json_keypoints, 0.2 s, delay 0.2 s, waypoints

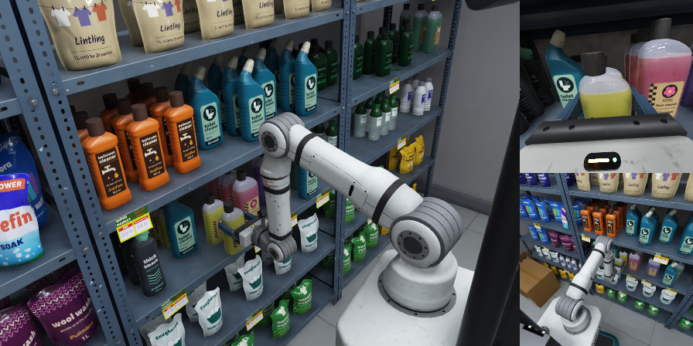R 681 -88 132, 99 -14 0, -14 -99 0, 83. Base. Camera -80 721 921, 54 -69 -49, -81 -58 -6
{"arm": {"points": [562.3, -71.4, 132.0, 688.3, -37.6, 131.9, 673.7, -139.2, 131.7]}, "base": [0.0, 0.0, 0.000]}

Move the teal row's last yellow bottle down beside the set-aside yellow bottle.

{"arm": {"points": [592.1, -77.2, 126.7, 717.4, -48.0, 126.1, 704.4, -140.0, 126.7]}, "base": [0.3, -0.1, 0.001]}
